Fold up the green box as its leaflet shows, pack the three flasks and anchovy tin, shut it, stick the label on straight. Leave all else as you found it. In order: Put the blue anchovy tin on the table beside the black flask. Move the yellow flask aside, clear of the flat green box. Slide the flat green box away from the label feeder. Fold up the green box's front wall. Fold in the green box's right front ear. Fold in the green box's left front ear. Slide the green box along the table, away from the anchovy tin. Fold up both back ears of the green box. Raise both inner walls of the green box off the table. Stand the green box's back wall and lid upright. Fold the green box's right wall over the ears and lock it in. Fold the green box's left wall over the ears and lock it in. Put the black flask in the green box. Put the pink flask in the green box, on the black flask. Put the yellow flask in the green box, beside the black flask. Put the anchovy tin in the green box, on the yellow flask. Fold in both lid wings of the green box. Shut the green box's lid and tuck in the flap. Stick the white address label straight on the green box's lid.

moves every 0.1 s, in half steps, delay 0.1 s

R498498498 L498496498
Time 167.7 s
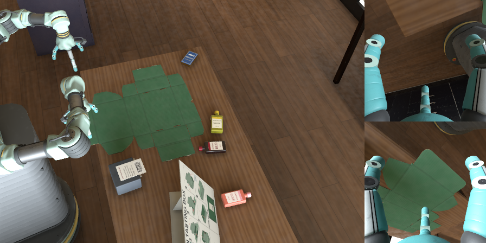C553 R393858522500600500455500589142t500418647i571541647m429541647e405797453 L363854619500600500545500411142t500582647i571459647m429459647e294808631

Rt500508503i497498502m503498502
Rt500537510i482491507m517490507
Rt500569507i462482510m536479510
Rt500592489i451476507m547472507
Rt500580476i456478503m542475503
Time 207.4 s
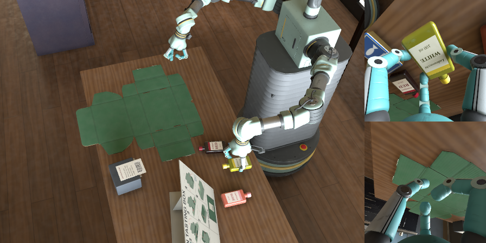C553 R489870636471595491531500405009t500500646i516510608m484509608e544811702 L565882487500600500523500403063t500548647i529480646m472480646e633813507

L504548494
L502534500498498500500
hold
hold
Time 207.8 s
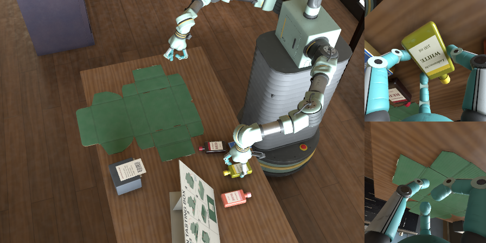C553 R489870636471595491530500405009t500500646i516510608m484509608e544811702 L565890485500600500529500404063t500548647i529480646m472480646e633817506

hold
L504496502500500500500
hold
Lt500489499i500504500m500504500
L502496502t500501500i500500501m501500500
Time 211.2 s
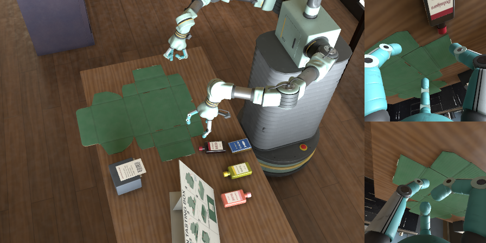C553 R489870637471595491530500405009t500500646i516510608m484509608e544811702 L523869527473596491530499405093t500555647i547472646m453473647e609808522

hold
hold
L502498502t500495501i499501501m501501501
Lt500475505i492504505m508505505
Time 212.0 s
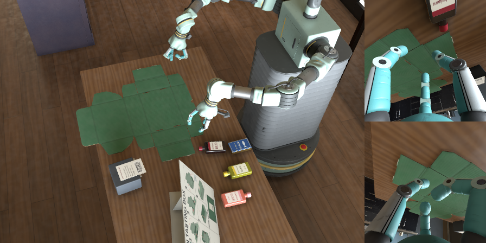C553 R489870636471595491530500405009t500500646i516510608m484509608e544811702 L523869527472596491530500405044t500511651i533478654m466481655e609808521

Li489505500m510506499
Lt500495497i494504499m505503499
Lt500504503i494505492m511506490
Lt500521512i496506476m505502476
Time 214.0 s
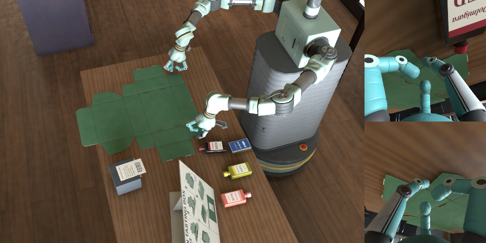C553 R489891636472596491530500405009t500500646i516510608m484509608e543824700 L522891528472596491530500405010t500500646i517490608m484490608e608821521

hold
Rt500499501 L502504502
hold
Lt500501501
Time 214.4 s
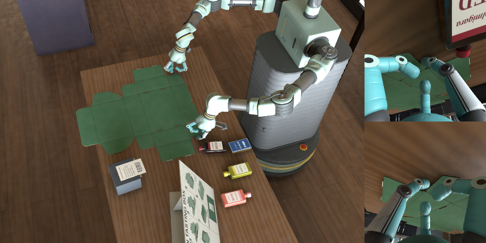C553 R489893636472595491530500404010t500501646i516510608m484509608e543825700 L522893528472595491530500405010t500499646i517490608m484490608e607822522

hold
R505502492t500498502 L499500510
R507500484 L497498516
R510498479 L497498520t500501501
R510500479 L497498518t500501501
R509500485 L499498516
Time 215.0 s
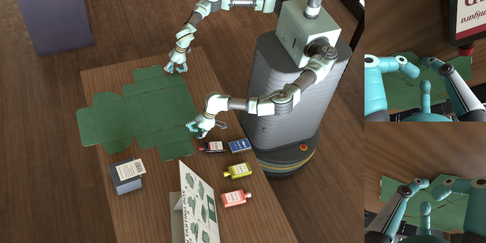C553 R489892635472595491530500404010t500499647i516510608m484509608e543825699 L522892529472595491530500405010t500500647i517490608m484490608e607822522

R507502492 L499498518
R503502508 L498498528
R498502526t500501500 L495500542500500498500t500499500
R492502550500500498500t500501499 L494500556502502496500
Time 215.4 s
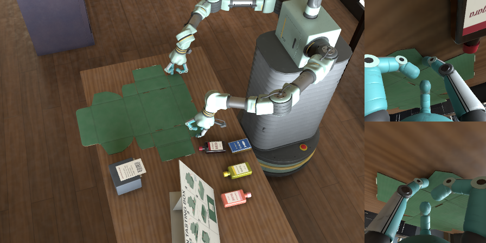C553 R490892633472595491530500404010t500499648i516510608m484509608e543824698 L521892531472595491530500405011t500502648i517490608m484490608e606822523

R491500566502500496500 L497502568503502492500t500496498
R499500568503500490500 L509502567505502488500
R515498563505500484500 L523502562505500482500
R538498549506500478500 L542500549508500479500t500495497
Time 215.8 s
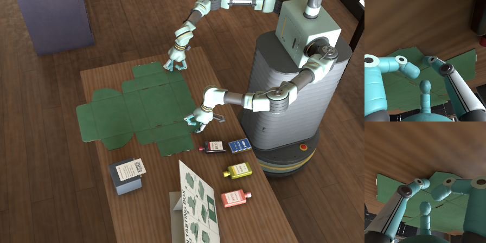C553 R488892641473596492530500404009t500500646i516510608m484509608e544824704 L520892540474596491530499405011t500502648i517490608m484490608e603821526

R557498538508500475500 L557500540508500475500
R572498529508500473500 L570500533508500475500
R578498526508500475500 L576498530508500479500
R580500526505500480500 L578498528507500482500e517484483
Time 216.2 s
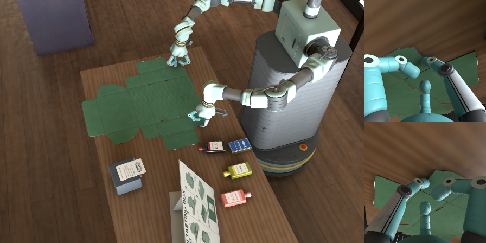C553 R495892648485599495529500404009t500500647i516510608m484509608e544822708 L528892546486599495530499405010t500500647i517490608m484490608e602819527

R582500526505498484500 L578498528505500486500e522488480
R582500526505500488500 L578498528505500488500e522490480
R582500526503500488500 L578498528503500490500
R582500526503500490500 L578498528503500490500
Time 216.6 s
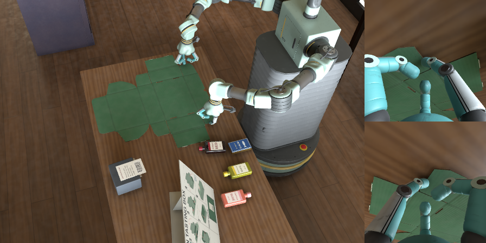C553 R507892652494600498530500405010t500499647i516510608m484509608e545821714 L540892551494600498530500405010t500500646i517490608m484490608e606817523

R582500526503500490500 L578498528503500492500
R582500526t500501500 L578498528503500492500
R582500526 L578500526
R582500526 L578500526
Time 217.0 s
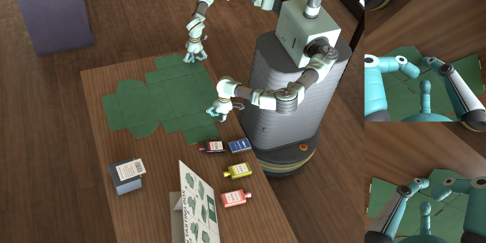C553 R521892657499600500530500404010t500500647i516510608m484509608e548821723 L553892555499600499530500405010t500500646i517490608m484490608e612816518

R578500526 L574500526
R559500518500500498500 L555498520
L533498513
Rt500501499
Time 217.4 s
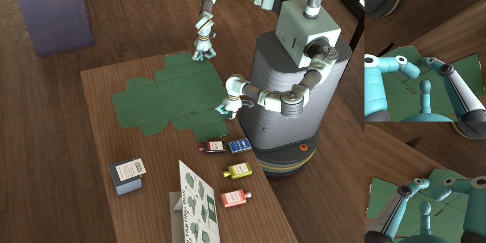C553 R531892661499600500530500404009t500500647i516510608m484509608e550821728 L563892559500600499530500405010t500499646i517490608m484490608e616816515

hold
Lt500499500
hold
R504496504 L504492496
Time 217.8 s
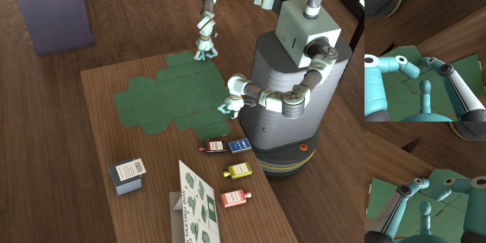C553 R533892661500600500530500404010t500500647i516510608m484509608e550821728 L565892559500600500530500405010t500499647i517490608m484490608e617816515

R499488510500498500500t500502500 L507482490
R501476510498498502500e505480510 L507466488502504500500
R506462504496498504500t500500501e505474508 L499454492502510502500t500501500
R523458484491498507500t500499500e504480506 L486454501504520504500
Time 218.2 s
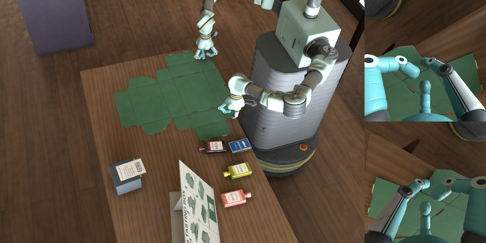C553 R533890662500600499530500405010t500501647i516510608m484509608e551819730 L565889558500600500528500404010t500499646i517490608m484490608e618814514

R541460461487498513500 L473464512504530506500
R561472436481496517500 L460476521506540506500
R574486419476496522500 L456488529507546509500
R585496408474496524500 L452494530507550511500
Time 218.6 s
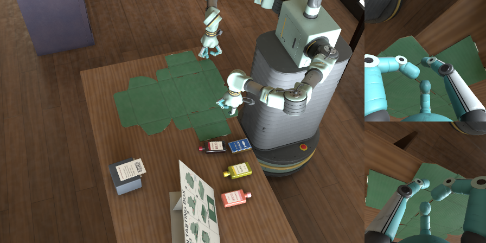C553 R539885656493599493532495405009t500500647i516510608m484509608e551818730 L561884560497600503513503401010t500500647i517490608m484490608e617812515

R590500402472496524500 L451496532507550511500
R592498401470494524500 L450496530505550512500
R592500403470494524500e474528416 L450494530505550512500
R592500403470494524500e475532400 L449494532505550512500e479506516
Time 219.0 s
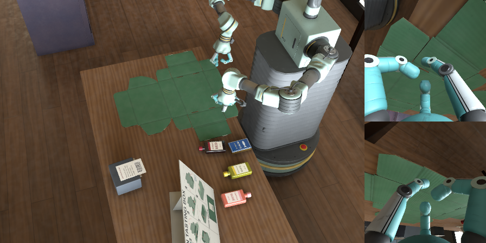C553 R552885640480596478535486407009t500500647i516510608m484509608e548822723 L553884564493599508486507401010t500500647i517490608m484490608e613812518

R592502403472496526500e477550384 L449494532505550512500e468506526
R578500418474496520500e486560397 L449496532505550514500e468504526
R552498446483498513500e493550431 L450496530503550514500
L452498530503550516500
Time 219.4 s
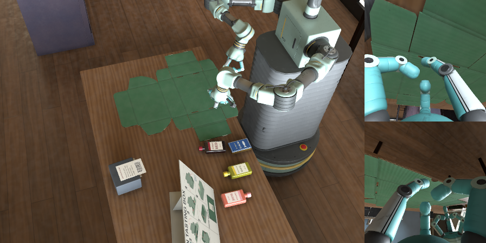C553 R564886626469588464540478411009t500500647i516510608m484509608e544828706 L544884569489599513459507409010t500500647i517490608m484490608e608813522

L451494532503550516500
R504498500 L449494532501550518500
L449494532501550518500
L449496532501548518500
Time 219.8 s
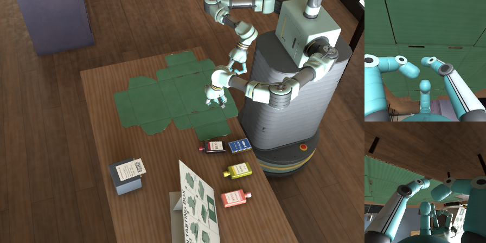C553 R566885624468587462540477412009t500500647i516510608m484509608e544831702 L536883574485597518435504424010t500500647i517490608m484490608e604814526

L451496532501548518500
L451496532501548518500
L452494530499548520500
L450496530499548520500
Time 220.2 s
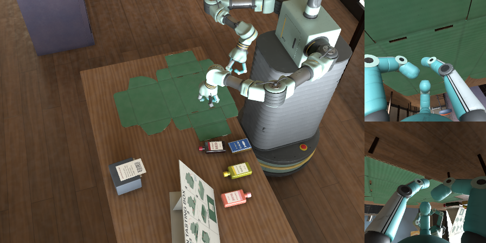C553 R566885624468587462540477412009t500500647i516510608m484509608e544831702 L528883579481596522418497443010t500500647i517490608m484490608e600815530

L450496530498548522500
L449496532498548522500
L449494532498548522500
L454498531496544522500
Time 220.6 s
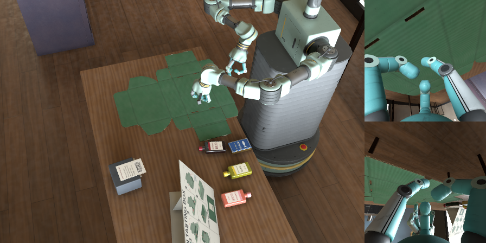C553 R566885624468587462540477412009t500500647i516510608m484509608e544831702 L519883584477593527407487467010t500500647i517490608m484490608e595818535

L456504529496542522500
L464514523497534518500
L475528516499526514500
L485538509
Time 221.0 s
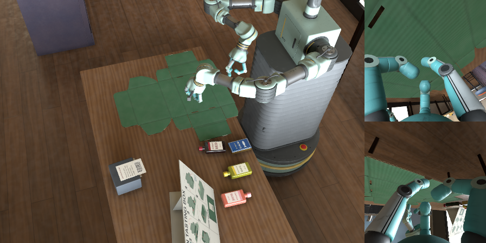C553 R566885624468587462540477412009t500500647i516510608m484509608e544831702 L512884589474591531404477488010t500500647i517490608m484490608e592820540

L496544506500508504500
R502498500 L500538502
L502534502
L502526500
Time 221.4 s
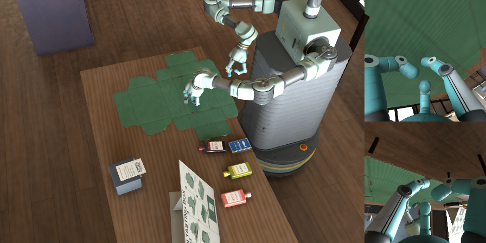C553 R566885624468587462540477412009t500500647i516510608m484509608e544831702 L511890589473591532404474493010t500500647i517490608m484490608e590825542

L502524500
L504522500
hold
Lt500502502
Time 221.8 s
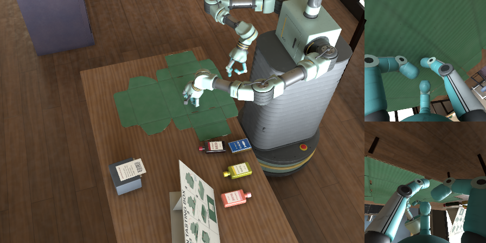C553 R566885624468587462540477412009t500500647i516510608m484509608e544831702 L510892590472590532404473493011t500498645i517490608m484490608e590827542

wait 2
Lt500504503
hold
R500500498 Lt500505503
R498500498 Lt500505504
hold
Lt500506504
hold
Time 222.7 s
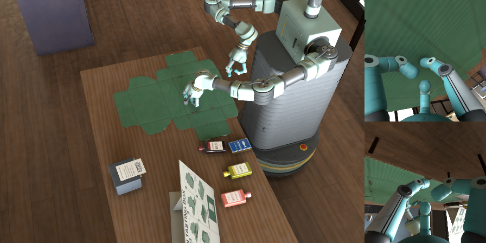C553 R566886623468587462540477412009t500500647i516510608m484509608e544832702 L510892589472590532404473493011t500498646i517490608m484490608e590827542

Lt500507504
hold
R498512500 Lt500507504
R492538495e502520504 Lt500508504
R484556493e504524502
R477562490e502518506
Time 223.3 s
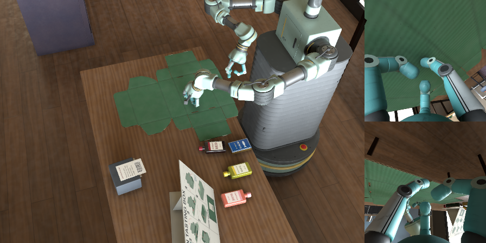C553 R565889623468587462540477412009t500500647i516510608m484509608e544833702 L510892590472590532404473493010t500499646i517490608m484490608e590827542

R473550490e504518506 Lt500508505
R471532490e503520512
R473508492e505520512 Lt500509505
R477484492e503510510
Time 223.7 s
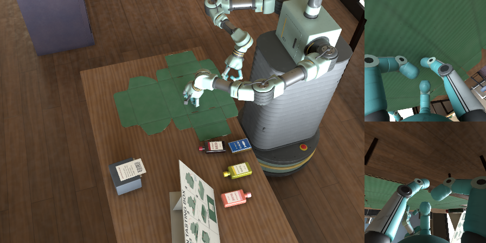C553 R561896621468587462540477412009t500500647i516510608m484509608e544836703 L510892589472590533404473493010t500499646i517490608m484490608e590827542

R480464495
R480448495 Lt500509505
R475436490
R467428487
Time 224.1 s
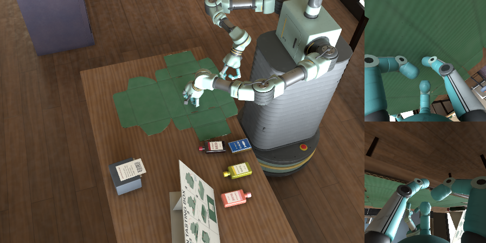C553 R559892621468587463540477411010t500499647i516510608m484509608e545836704 L510892589472590532404473493011t500502647i517490608m484490608e590827542

R455426483498500498500 L506524500
R443430480498500494500 Lt500504503
R432440477497498488500
R424452476493494483500t500502499e504486526 Lt500503502
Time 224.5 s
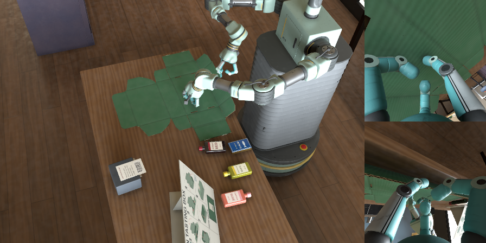C553 R553882619470588463540476411010t500499647i516510608m484509608e544830706 L510892589471590532404472493012t500503649i517490608m484490608e590827542

R416468474488492479500e504506532
R412484473480490476500e508524533
R412504475476490474500 Lt500502501
R415516478474490478500t500499501 Lt500502501
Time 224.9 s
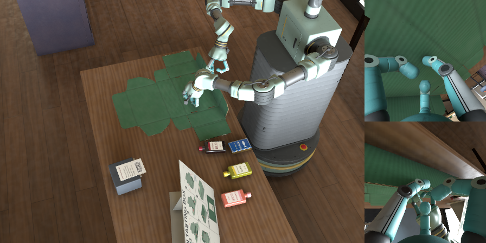C553 R541877615482588456540466415011t500502645i516510608m484509608e545829710 L510892589471590532404472493011t500503649i517490608m484490608e590827542

R421532480475492482500t500498502
R431544483479494488500t500497502 Lt500501500
R445548484484496493500 Lt500500501
R459544487t500494503 Lt500499500
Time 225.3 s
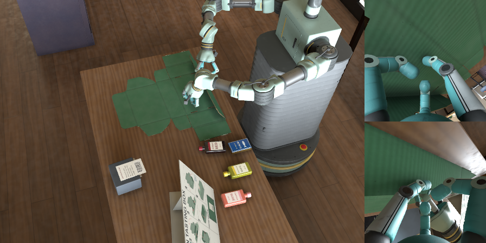C553 R529881612493583445539452422012t500504645i516510608m484509608e546837713 L510892589471590532404472493011t500503648i517490608m484490608e590827542

R473536490
R481526491t500491505 Lt500499500
Rt500490506 Lt500498499
R491518491500500500500t500488508 Lt500496498
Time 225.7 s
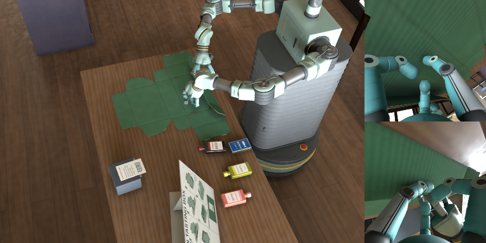C553 R525885611494581442540449424016t500510640i516510608m484509608e547842713 L510892589471590532404472493012t500504648i517490608m484490608e590827542

R493514491t500486509 Lt500496498
Rt500485510 Lt500495498
Rt500483510 Lt500495498
Rt500483510 Lt500494498
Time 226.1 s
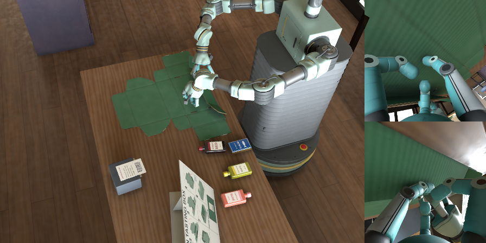C553 R525886612494581442540448424016t500510640i516510608m484509608e547842713 L510892589471590532404472493012t500503648i517490608m484490608e590827542

Rt500481511
Rt500479511 Lt500493497
Rt500478512 Lt500493497
Rt500476512
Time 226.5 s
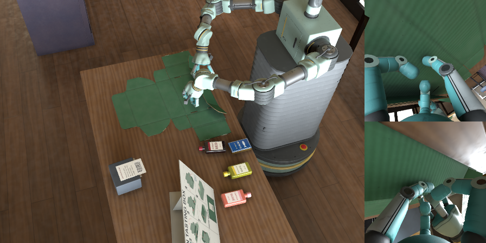C553 R525886611494581441540448424015t500509642i516510608m484509608e547842713 L510892589471590532404472493011t500502648i517490608m484490608e590827542

Rt500475512 Lt500492496
Rt500474512
Rt500472513
Rt500471513 Lt500491495
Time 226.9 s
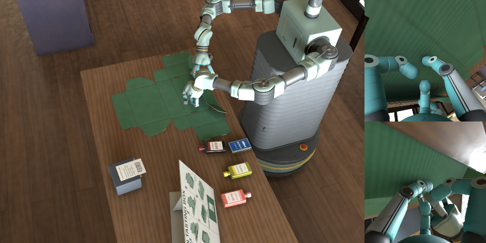C553 R525885611494581441540448424014t500507643i516510608m484509608e547842713 L510892589471590532404472493011t500502648i517490608m484490608e590827542

Rt500470513
Rt500470512 Lt500490495
Rt500469512
Rt500469512 Lt500490495
Rt500468512 Lt500490494
Rt500467512 Lt500489494
hold
